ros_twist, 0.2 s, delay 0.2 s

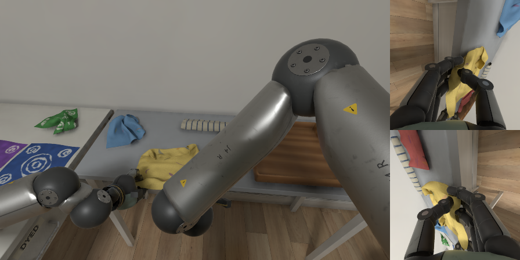R 482 40 17, 72 6 -69, -69 6 -72, 0, tips 0 -8 145, 23 -6 144, 0 7 149, -23 -6 144. L 478 221 12, 72 -7 -69, 69 6 72, 0, tips 0 10 145, 23 6 144, 0 -5 148, -23 6 143. Base. Camera 138 10 551, 75 7 -65, 9 -100 0

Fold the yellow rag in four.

right_twist: {linear: {x: 0.023, y: 0.002, z: 0.093}, angular: {x: -0.01, y: 0.07, z: -0.01}}
right_gripper: {position: 0.000}
right_thumb: {thumb_x: 0.000, thumb_y: 0.000, thumb_z: 0.000}
right_index: {index_x: 0.000, index_y: 0.000, index_z: 0.000}
right_middle: {middle_x: 0.000, middle_y: 0.000, middle_z: 0.000}
right_ring: {ring_x: 0.000, ring_y: 0.000, ring_z: 0.000}
left_twist: {linear: {x: 0.022, y: 0.000, z: 0.098}, angular: {x: 0.01, y: 0.12, z: -0.01}}
left_gripper: {position: 0.000}
left_thumb: {thumb_x: 0.000, thumb_y: 0.000, thumb_z: 0.000}
left_index: {index_x: 0.000, index_y: 0.000, index_z: 0.000}
left_middle: {middle_x: 0.000, middle_y: 0.000, middle_z: 0.000}
left_ring: {ring_x: 0.000, ring_y: 0.000, ring_z: 0.000}
cmd_vel: {linear: {x: 0.000, y: 0.000}, angular: {z: 0.00}}
